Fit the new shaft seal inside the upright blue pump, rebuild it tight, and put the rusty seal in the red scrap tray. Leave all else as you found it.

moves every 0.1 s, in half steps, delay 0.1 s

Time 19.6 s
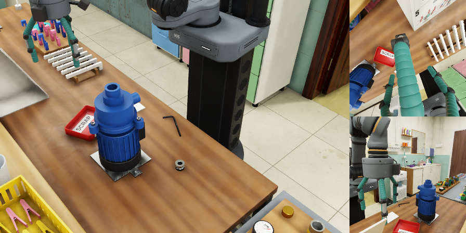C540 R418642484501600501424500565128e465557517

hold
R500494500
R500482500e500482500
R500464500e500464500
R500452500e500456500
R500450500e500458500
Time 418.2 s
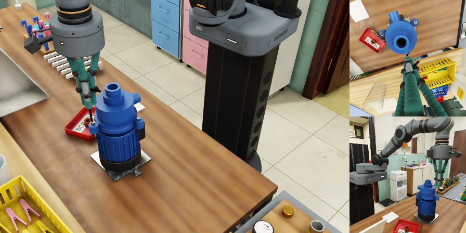C540 R453629414499600500599501483004e489559461

R499500498500384500500
R499500498500384500500
R502500499500382500500
R502500499501382502500
R500498500501384502500
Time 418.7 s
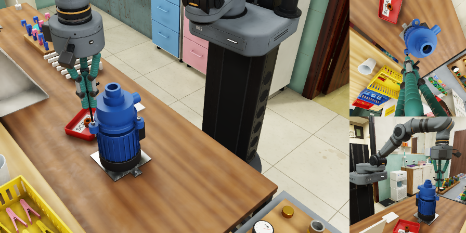C540 R453629414500600500558500581004e487558463

R500500500500384500500
R502500499500382500500
R503500501500382500500
R501500502501384502500
R501500502501384502500
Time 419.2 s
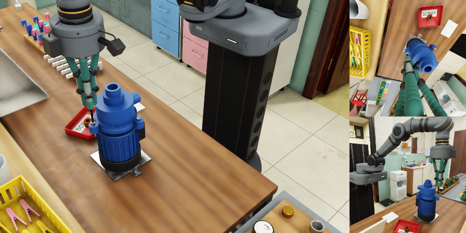C540 R454629414500600500452500588004e485558465

R501500502502384499500
R501500502502384499500
R498502501501384502500
R501500502501384502500
R501500502501382502500
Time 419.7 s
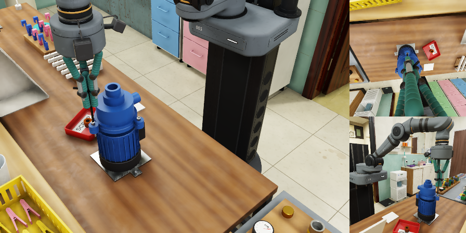C540 R454629415500600500400500496004e484558465

R498500501500382500500
R498500501502382499500
R498500501501382502500
R500502500501384502500
R500504500501392502500
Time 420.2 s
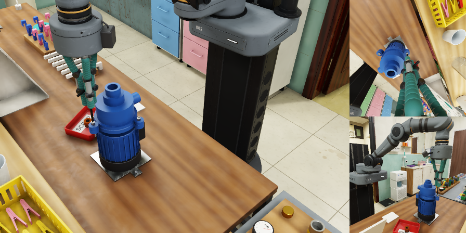C540 R453629415500600500461500408004e483559466

R498508501500432500500
R500510500500484500500
R502508499500546500500
R503506501500594500500
R503504501501614497500
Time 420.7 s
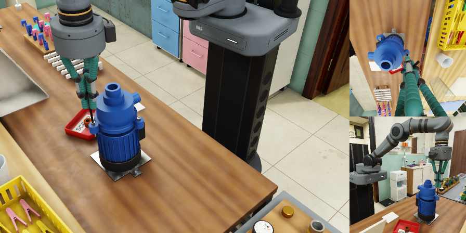C540 R453630415499600500475499403004e483559466

R502502499501616497500
R503502501499616498500
R504502500499616498500
R503502498499616498500e500504500
R503502498498616497500
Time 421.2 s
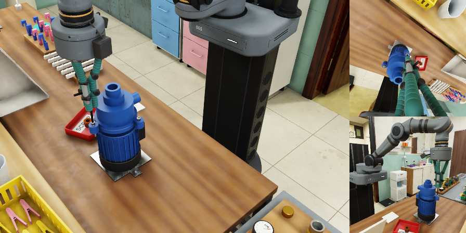C540 R453630415499600500402499479004e484559465

R502502499498616497500
R503502498498616497500
R502502496499614498500
R502502496499616498500
R502502496499616498500
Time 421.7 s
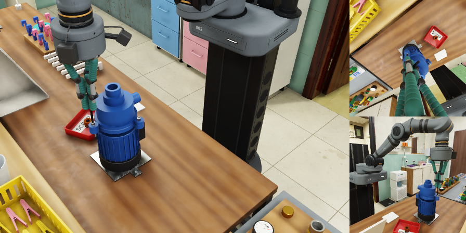C540 R453630415499600500437499578004e485558464

R502502496499616498500
R501502497497616499500
R501502497497616499500
R501502497499616498500
R501502497499616498500
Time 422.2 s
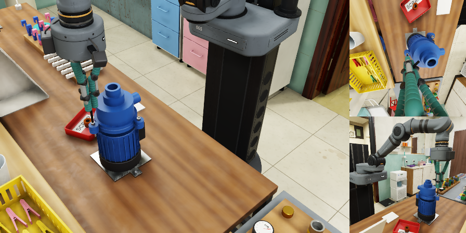C540 R453630415499600500542500591004e486558463

R501502497497616499500
R499502498497616499500
R499502498499616498500
R499502498500616500500
R500502500500616500500
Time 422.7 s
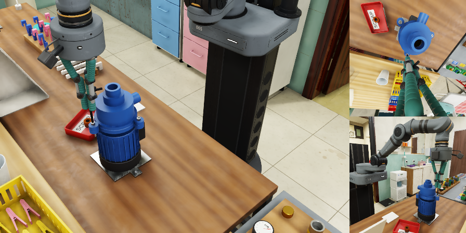C540 R453630415500600500600500503004e489559462

R500502500500616500500
R500502500499618498500
R500502500499608498500
R500502500500566500500
R500500500500522500500
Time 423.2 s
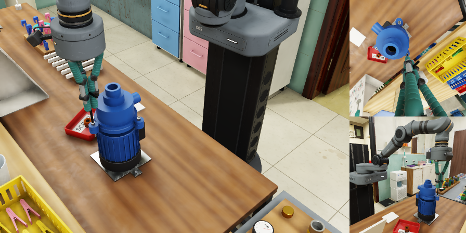C540 R453631415500600500554500416004e491560460

hold
hold
R500494500500502500500
R500488500500496500500
R500488500500452500500
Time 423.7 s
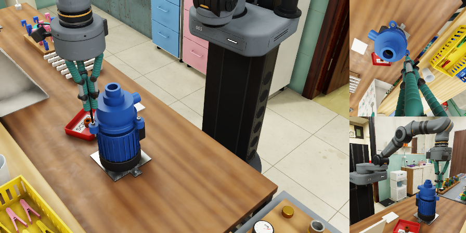C540 R453630415500600500550500413004e491560460

R498494501501406502500
R497500499501386502500
R499500498500384500500
R502500499500382500500
R500500500500384500500
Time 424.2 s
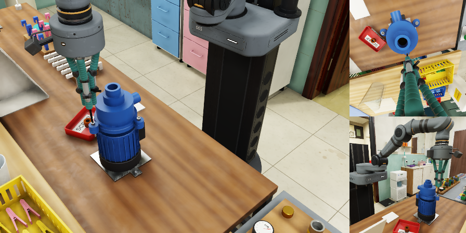C540 R453629415500600500599500487004e488558462

R499500498501384502500
R499500498501382502500
R502500499500382500500
R502500499500384500500
R500500500500384500500
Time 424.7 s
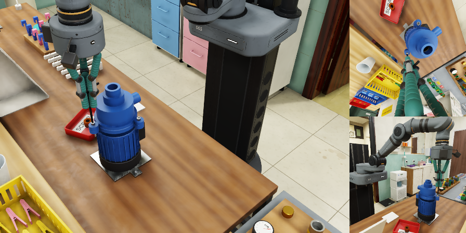C540 R453629414500600500555500584004e486558463

R500500500500384500500
R502500499500384500500
R503500501501382502500
R501500502501382502500
R501498502501384502500
